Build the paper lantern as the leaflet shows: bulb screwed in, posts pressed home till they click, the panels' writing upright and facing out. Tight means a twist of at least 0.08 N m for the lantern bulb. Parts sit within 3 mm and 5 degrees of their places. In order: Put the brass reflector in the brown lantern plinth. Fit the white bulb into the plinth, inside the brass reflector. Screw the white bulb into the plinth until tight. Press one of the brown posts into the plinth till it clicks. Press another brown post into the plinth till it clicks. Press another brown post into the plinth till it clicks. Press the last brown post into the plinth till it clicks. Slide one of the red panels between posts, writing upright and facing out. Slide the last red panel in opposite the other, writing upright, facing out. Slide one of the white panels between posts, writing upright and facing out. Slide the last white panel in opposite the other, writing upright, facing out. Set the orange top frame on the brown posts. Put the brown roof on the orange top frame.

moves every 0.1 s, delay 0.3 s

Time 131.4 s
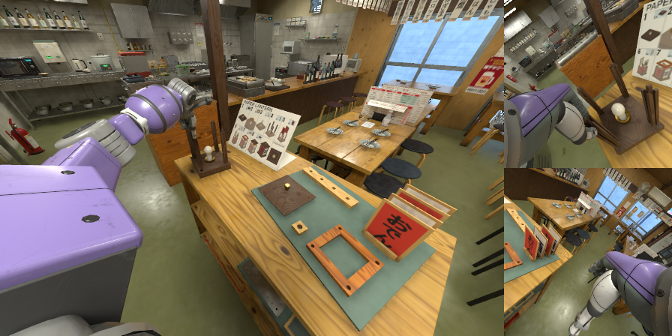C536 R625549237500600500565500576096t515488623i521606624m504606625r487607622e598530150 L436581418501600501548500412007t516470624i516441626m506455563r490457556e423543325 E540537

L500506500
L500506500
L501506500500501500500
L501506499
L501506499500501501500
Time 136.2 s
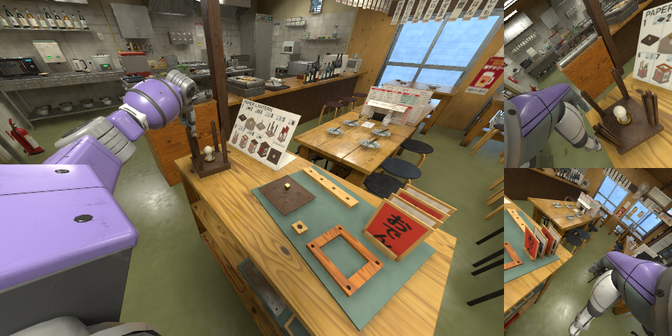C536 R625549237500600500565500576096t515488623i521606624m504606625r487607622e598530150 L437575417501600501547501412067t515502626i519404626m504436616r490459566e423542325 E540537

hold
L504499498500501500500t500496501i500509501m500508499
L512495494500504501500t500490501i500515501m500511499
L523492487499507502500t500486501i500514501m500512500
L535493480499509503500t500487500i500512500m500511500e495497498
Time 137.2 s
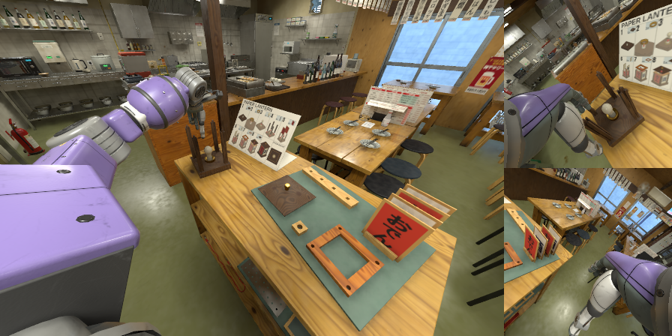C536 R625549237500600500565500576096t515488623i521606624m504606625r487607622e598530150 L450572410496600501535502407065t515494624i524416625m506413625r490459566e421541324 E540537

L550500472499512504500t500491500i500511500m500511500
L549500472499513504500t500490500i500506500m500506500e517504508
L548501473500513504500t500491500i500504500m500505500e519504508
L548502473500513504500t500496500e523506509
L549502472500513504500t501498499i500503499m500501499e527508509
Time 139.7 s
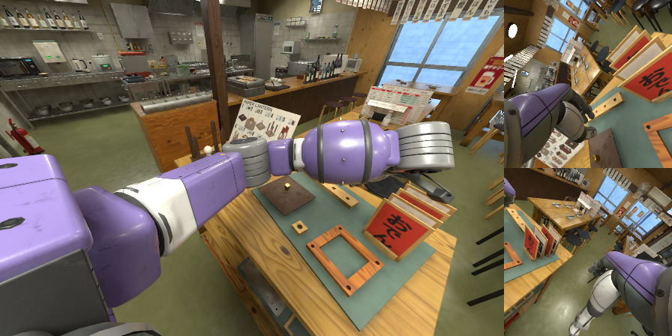C536 R625549237500600500565500576096t515488623i521606624m504606625r487607622e598530150 L576578337474591533429505430015t515468625i524439625m506438625r490460566e499550322 E540537

L539508477503511501500
L530510482503509501500e519493481
L519509489502506500500e511491490
L509504495
hold
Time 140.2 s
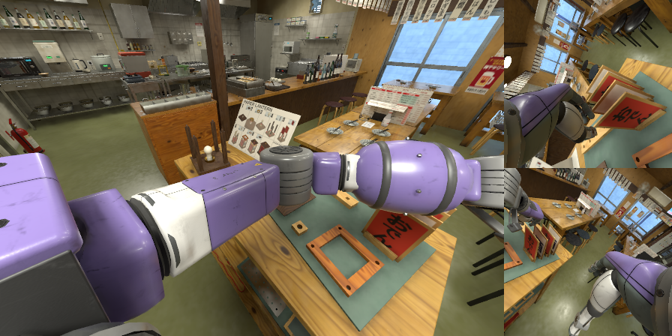C536 R625549237500600500565500576096t515488623i521606624m504606625r487607622e598530150 L601582322479587545414505449015t515468625i524439625m506438625r490460566e518547307 E540537

hold
hold
hold
L499509501e499500501
L499518501e499501501
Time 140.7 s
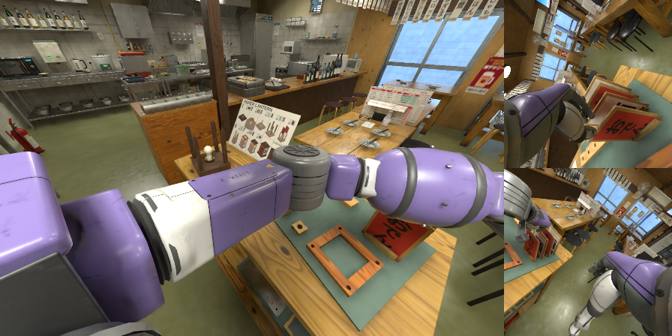C536 R625549237500600500565500576096t515488623i521606624m504606625r487607622e598530150 L605584320481586547412506452015t515468625i524439625m506438625r490460566e520545306 E540537

L499520500e499503501
L500516500
L500509500
hold
hold
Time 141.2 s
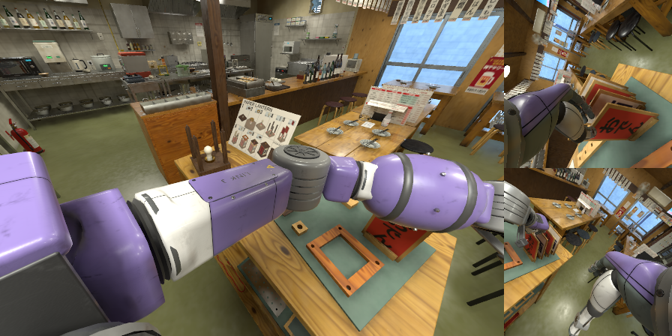C536 R625549237500600500565500576096t515488623i521606624m504606625r487607622e598530150 L605590320481586547412506452015t515468625i524439625m506438625r490460566e519546306 E540537

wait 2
Lt500494500i500504500m500504500
hold
Lt500494500i500505500m500504500
Lt500495500i500505500m500504500
Lt500495500i500505500m500504500
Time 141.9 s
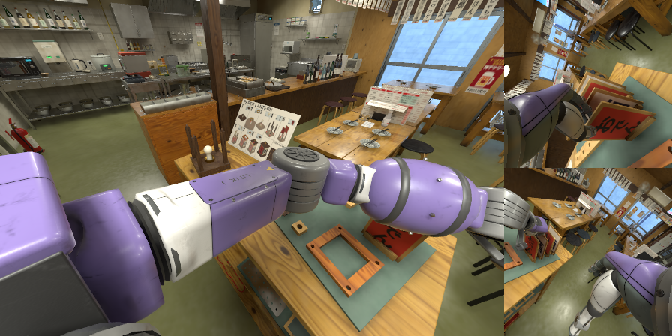C536 R625549237500600500565500576096t515488623i521606624m504606625r487607622e598530150 L605592320481586547412506452010t515465625i524440625m506440625r490460566e519547306 E540537

Lt500498500i499505500m500504500
Lt501488496i498505498m500504498
Lt504468484i496514493m499512492r500500498
Lt508453468i495522487m499520486r500500497
Lt509452465i494525486m499523485r500500497
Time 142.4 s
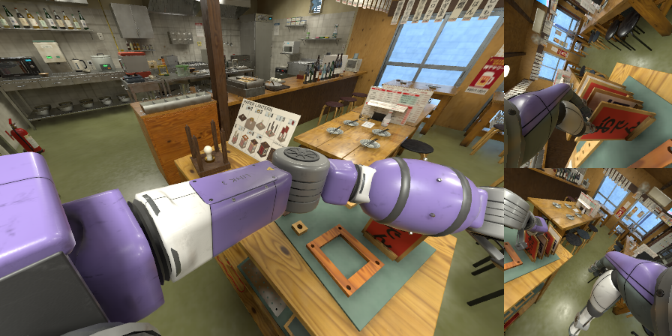C536 R625549237500600500565500576096t515488623i521606624m504606625r487607622e598530150 L605592320481586547412506452001t515462625i524446626m506445626r490460566e519547306 E540537

Li494526485r500500497
Lr500500497
Lr500500497
Lt508454466r500499497
hold
L500495500r500499498
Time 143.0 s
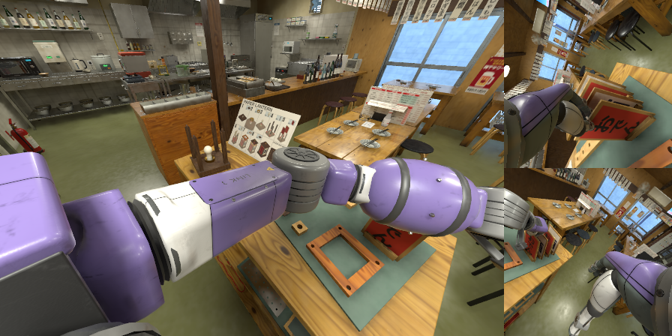C536 R625549237500600500565500576096t515488623i521606624m504606625r487607622e598530150 L605592320481586547412506452000t515457624i524446625m506445624r490460561e519547306 E540537

L500485500
L500475500r500499498
L500469500e501477503
L500470499e501474503
L501474500e501480501
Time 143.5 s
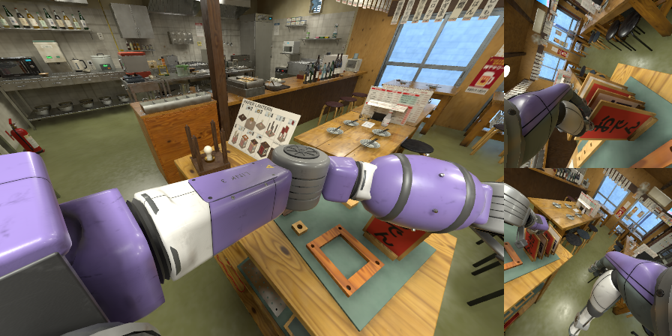C536 R625549237500600500565500576096t515488623i521606624m504606625r487607622e598530150 L604588320481586547412507452000t515457624i524446625m506445624r490458557e519546306 E540537

L500485500e501490500
L500492500
hold
hold
hold
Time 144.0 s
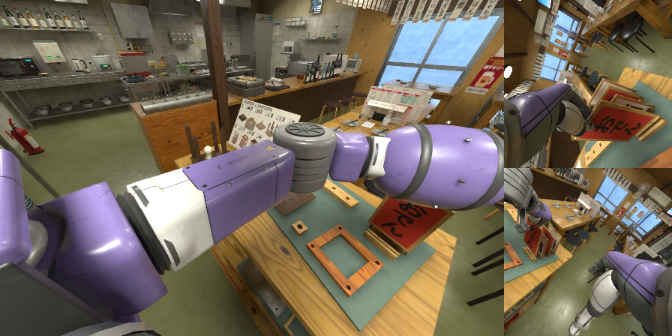C536 R625549237500600500565500576096t515488623i521606624m504606625r487607622e598530150 L605576320481586547412506452000t515457624i524446625m506445625r490458556e520536307 E540537

B500501499
B499502498
B498504497
B498506496
B498508495
B497509494
B496511493
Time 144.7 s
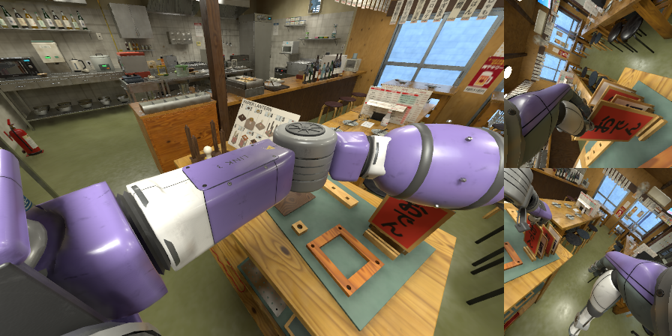C536 R625549237500600500565500576096t515488623i521606624m504606625r487607622e598530150 L605576320481586547412506452000t515457624i524446625m506445625r490458556e519536307 E540537

B495513492
B495514491
B495516489
B494517488
B493519487
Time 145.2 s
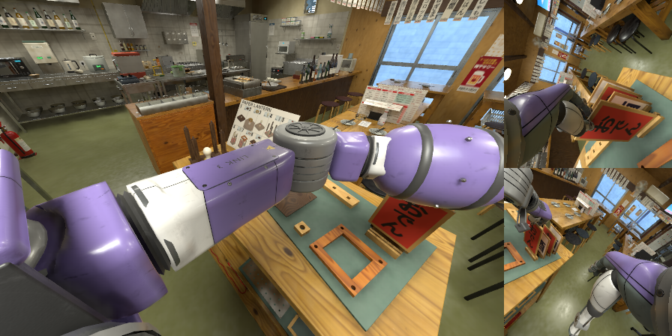C536 R625549237500600500565500576096t515488623i521606624m504606625r487607622e598530150 L605576320481586547412506452000t515457624i524446625m506445625r490458556e519536307 E540537

B493520487
B493522486
B492524484
B491525483
B491526482
